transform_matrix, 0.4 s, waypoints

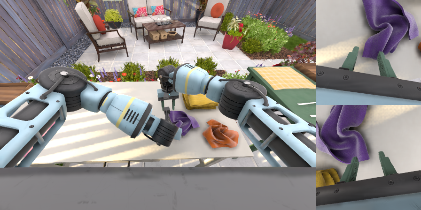R 542 -62 853, -28 -8 -96, -11 99 -5, 48. L 401 -61 849, 44 -18 -88, -29 -96 5, 45. Base. Head 0 51. Camera 161 0 1362, 62 0 -78, 0 -100 0
right matrix: -0.954 -0.107 -0.281 0.542 -0.087 0.993 -0.083 -0.062 0.288 -0.054 -0.956 0.853; gripper: 0.048
left matrix: 0.852 -0.289 0.437 0.401 -0.231 -0.956 -0.183 -0.061 0.471 0.055 -0.881 0.849; gripper: 0.045
base: 0.000 0.000 0.000
head: -0.001 0.899

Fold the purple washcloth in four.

right matrix: -0.954 -0.107 -0.278 0.543 -0.088 0.993 -0.081 -0.068 0.285 -0.053 -0.957 0.815
left matrix: 0.852 -0.289 0.437 0.401 -0.231 -0.956 -0.182 -0.060 0.471 0.054 -0.881 0.811
head: 0.001 0.898
